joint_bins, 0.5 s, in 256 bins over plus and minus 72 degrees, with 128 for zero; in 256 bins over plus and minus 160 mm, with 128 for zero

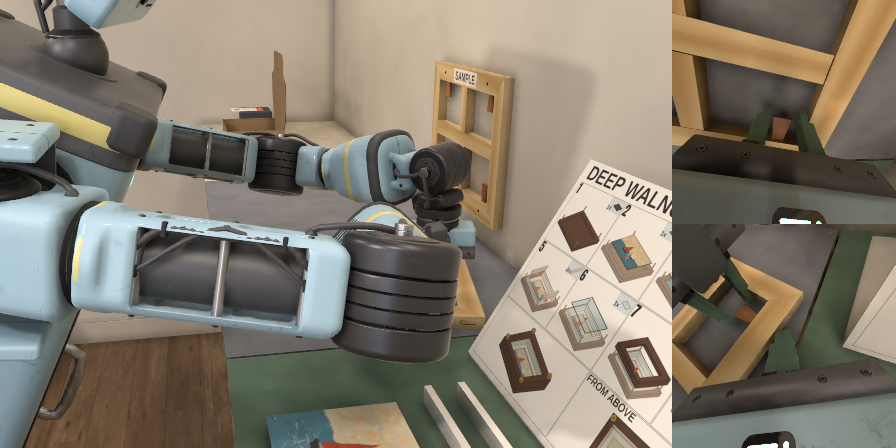R joints 110 20 -103 104 -144 56 75, 558 38 16, 61 38 -69, 52 -85 -1, 0. L joints 97 21 -69 77 -110 99 127, 583 127 16, 1 0 -100, 97 -24 1, 33. Torso joints 420. Base. Camera 232 -833 459, 19 93 -30, 98 -20 1

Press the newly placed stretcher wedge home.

128 128 128 128 128 128 128 0 128 129 128 128 128 128 127 77 128 128 128 128
